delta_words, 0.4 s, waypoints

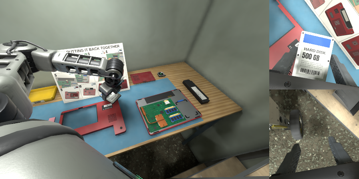R 212 851 -279, 12 99 10, 94 -8 -33, 60. L -138 405 345, -31 93 20, 56 0 83, 69. Base. Head 28 47. Camera 1349, 0 73 68, 100 0 0

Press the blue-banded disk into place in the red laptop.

R right 0 L right 53 up 2 away 12 tipaway 1 ccw 3 close 11 B500500500
